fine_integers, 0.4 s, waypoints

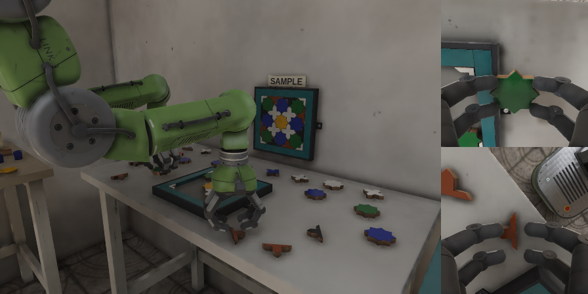R 358 -210 29, 0 0 -100, -78 62 0, 22, tips 18 -19 130, 18 19 131, -18 19 130, -18 -19 131. L 426 158 56, 0 0 -100, -2 100 0, 38, tips 18 27 130, 18 -26 130, -18 -26 130, -18 27 130. Base. Camera -76 -592 362, 70 67 -25, 69 -72 -1
35847,-21023,2880,-13606,28284,29,2184,1843,-1907,13029,1842,1877,13077,-1842,1870,13031,-1842,-1884,13054,42619,15778,5649,-346,31376,52,3753,1843,2719,13031,1842,-2634,13003,-1842,-2626,13006,-1842,2663,13010,0,0,0

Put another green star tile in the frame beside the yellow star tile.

35788,-21215,2427,-13893,28179,-44,2131,1843,-1944,13024,1842,1885,13087,-1842,1825,13018,-1842,-1838,13040,43556,8078,5081,-163,31407,-23,2287,1843,1718,12639,1842,-1132,12399,-1842,-1124,12400,-1842,1165,12311,3,1,-2
